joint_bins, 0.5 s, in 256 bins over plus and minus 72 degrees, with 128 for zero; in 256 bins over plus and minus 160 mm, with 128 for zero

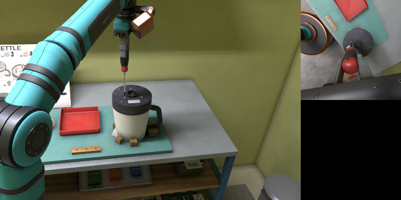R joints 56 1 73 0 106 79, 380 -472 406, 0 -1 -100, 71 -70 0, 31. Base. Camera -412 10 811, 67 -51 -54, -57 -82 7

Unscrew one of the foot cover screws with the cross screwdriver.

128 128 128 128 128 220 50 128 128 128
